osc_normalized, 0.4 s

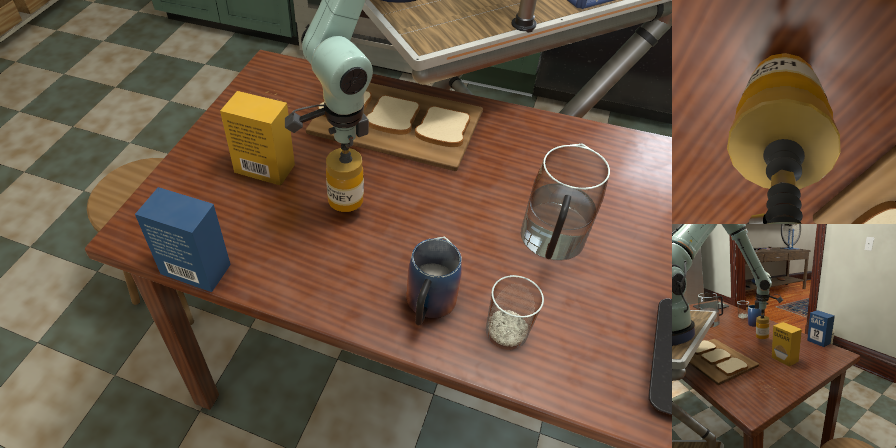R 573 367 143, 1 0 -100, 7 -100 0, 0. Camera 872 1163 924, -21 -63 -75, -93 37 -4

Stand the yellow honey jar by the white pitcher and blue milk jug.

[-0.458, 0.305, 0.020, 0.000, 0.000, 0.000, 1.00]
